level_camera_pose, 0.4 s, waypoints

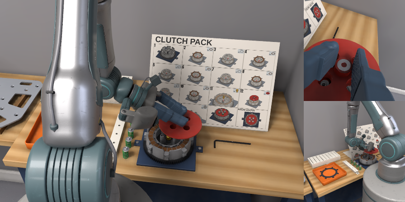R 90 615 649, 87 47 -12, -14 -1 -99, 24. Camera 754, 0 64 77, 100 0 0
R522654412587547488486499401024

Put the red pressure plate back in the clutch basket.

R514657414587547487486499401000
